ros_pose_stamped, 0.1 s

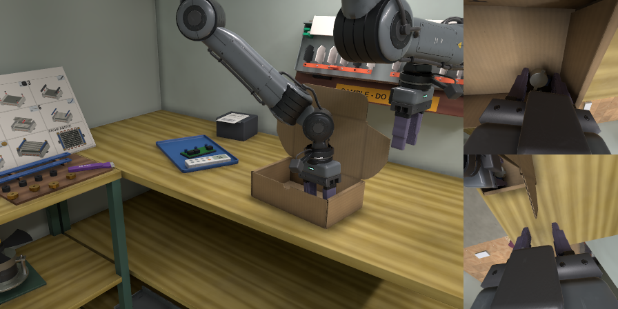R 382 -142 197, -4 2 -100, 97 24 -3, 45. L 241 -39 18, 2 -10 -99, 7 -99 10, 49. Base. Camera -419 -751 512, 47 81 -35, 87 -50 0
right_pose: {position: {x: 0.3821, y: -0.1424, z: 0.1966}, orientation: {x: -0.618, y: -0.786, z: 0.003, w: 0.023}}
right_gripper: {position: 0.0453}
left_pose: {position: {x: 0.2408, y: -0.0389, z: 0.0182}, orientation: {x: 0.998, y: 0.034, z: 0.009, w: 0.051}}
left_gripper: {position: 0.0490}
base: {forward: 0.0000, left: 0.0000, turn_left: 0.000}

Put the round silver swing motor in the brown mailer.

right_pose: {position: {x: 0.3818, y: -0.1423, z: 0.1966}, orientation: {x: -0.618, y: -0.786, z: 0.003, w: 0.023}}
left_pose: {position: {x: 0.2408, y: -0.0380, z: 0.0252}, orientation: {x: 0.998, y: 0.033, z: 0.009, w: 0.047}}
left_gripper: {position: 0.0491}
